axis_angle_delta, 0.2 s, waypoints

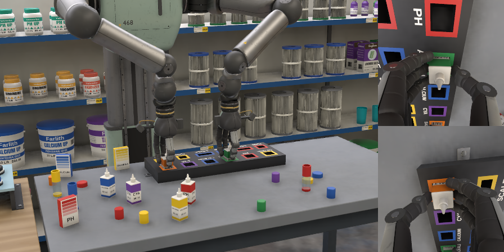R 375 -8 63, -1 1 -100, -100 3 1, 31, tips 0 -22 145, 23 16 145, 0 26 147, -23 20 146. L 375 215 59, 1 0 -100, 100 -3 1, 31, tips 0 23 146, 23 -21 147, 0 -26 148, -23 -20 146. Base. Camera 1972 -482 608, -91 32 -25, 33 94 -3

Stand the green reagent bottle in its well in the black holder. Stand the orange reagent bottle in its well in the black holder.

right position: 0.0 0.0 0.1; gripper: 4.4; thumb: 0.0 -1.0 0.0; index: 0.0 1.4 0.1; middle: 0.0 0.7 0.0; ring: 0.0 1.1 0.1
left position: 0.0 0.1 0.2; gripper: 4.4; thumb: 0.0 0.8 -0.1; index: 0.0 -1.1 0.0; middle: 0.0 -0.7 -0.1; ring: 0.0 -1.1 0.0
base: 0.0 0.0 0.0
